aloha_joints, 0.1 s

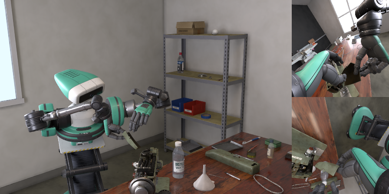R joints 130 13 -80 78 -64 81 9, 571 142 253, 27 85 -46, -45 -31 -84, 0, tips 15 35 125, 22 48 123, 7 47 123, -10 43 55, -22 42 51. L joints -34 115 83 98 121 -55 0, 612 177 301, 9 -36 -93, -77 56 -30, 36, tips 15 -21 124, 24 -72 126, 6 -72 125, -10 -40 67, -21 -39 59. Torso joints 56. Camera 1961 -246 794, -92 33 -23, 34 94 -2
[-0.588, 2.014, 1.447, 1.709, 2.112, -0.966, 0.002, 0.38, 0.015, -0.021, 0.124, 0.024, -0.072, 0.126, 0.006, -0.072, 0.125, -0.010, -0.040, 0.067, -0.021, -0.039, 0.059, 2.268, 0.235, -1.389, 1.354, -1.112, 1.406, 0.158, 0.00, 0.015, 0.035, 0.125, 0.022, 0.048, 0.123, 0.007, 0.047, 0.123, -0.010, 0.043, 0.055, -0.022, 0.042, 0.051, 0.056]

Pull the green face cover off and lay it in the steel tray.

[-0.590, 2.129, 1.475, 1.606, 2.116, -1.051, -0.090, 0.38, 0.015, -0.021, 0.124, 0.024, -0.072, 0.126, 0.006, -0.073, 0.125, -0.010, -0.040, 0.067, -0.021, -0.039, 0.059, 2.273, 0.251, -1.377, 1.357, -1.140, 1.428, 0.015, 0.00, 0.014, 0.057, 0.117, 0.021, 0.040, 0.119, 0.005, 0.041, 0.119, -0.011, 0.044, 0.055, -0.022, 0.042, 0.051, 0.057]
